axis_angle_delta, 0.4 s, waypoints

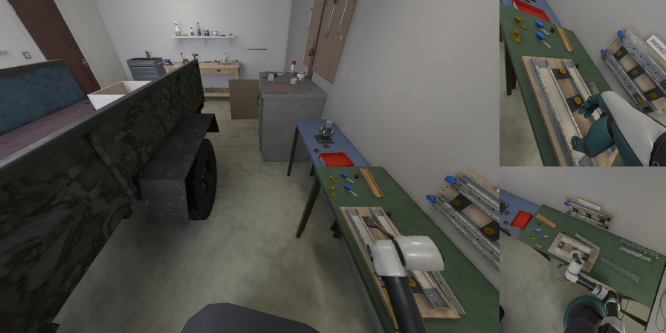R 411 -405 91, 0 0 -100, 71 -70 0, 43, tips 15 18 124, 23 76 125, 6 76 125, -10 40 66, -22 39 60. Base. Camera 74 13 698, 75 16 -64, 20 -98 0

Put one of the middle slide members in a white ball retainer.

position: 0.0 0.0 0.0; rotation: 0.11 0.03 0.99 0.5; gripper: 4.3; thumb: 0.0 0.0 0.0; index: 0.0 0.0 0.1; middle: 0.0 0.0 0.0; little: 0.0 0.0 0.0
base: 0.3 0.1 -5.6
